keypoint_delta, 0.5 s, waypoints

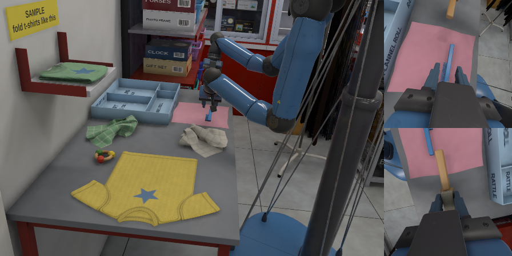R 122 538 1642, -12 95 -30, -99 -9 11, 31. L 116 553 1401, 5 76 65, 100 0 -8, 40. Base. Camera 1443, 3 43 90, 100 -7 0

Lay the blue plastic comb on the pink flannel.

R497523391505501515524508512 L420468349478541446480527454
